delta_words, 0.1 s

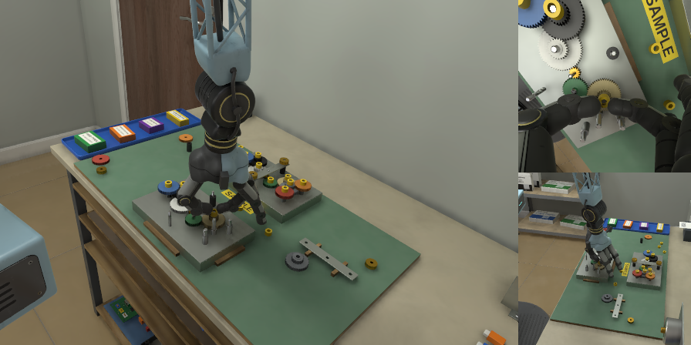R -42 526 656, -3 99 11, 97 0 25, 7, tips 0 -17 158, 30 98 175, 0 14 159, -30 97 175. Camera 596, 5 54 84, 99 -10 0

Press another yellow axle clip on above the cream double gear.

R right 1 down 15 tipaway 0 close 7t500519488i500498501m500472481r500499500
